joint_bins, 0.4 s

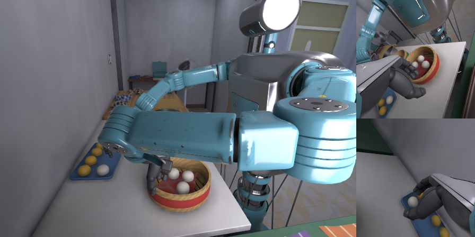R joints 85 19 -95 78 46 -49 56, 619 -30 892, 8 3 -100, 93 35 9, 57, tips 15 11 124, 21 83 126, 4 83 125. L joints 92 45 -92 76 125 -84 -93, 486 230 948, 0 0 -100, 50 87 0, 40, tips 15 -20 124, 21 -75 125, 4 -75 125. Torso joints 304. Base. Camera 510 601 1274, -18 -92 -36, -98 18 3

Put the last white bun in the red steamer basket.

119 97 125 34 172 175 64 152 128 128 128 128 128 128 128 128 128 128 128 128 128 128 128 128 107 128 128 128 128 128 128 128 128 128 128 128 128 128
